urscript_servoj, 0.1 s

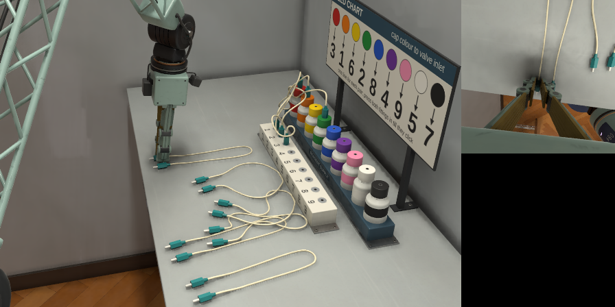R joints 34 37 105 10 43 -133, 649 -377 875, 0 14 -99, -100 -1 0, 14. Torso joints 37. Base. Camera -559 -277 1630, 82 -19 -54, -24 -97 -1
servoj([0.6009, 0.6496, 1.8360, 0.1724, 0.7457, -2.3161])
rq_move(234)
set_torso([0.037])
set_base([0.000, 0.000, 0.0000])

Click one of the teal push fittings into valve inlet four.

servoj([0.5933, 0.6331, 1.8383, 0.1483, 0.7498, -2.2889])
rq_move(255)
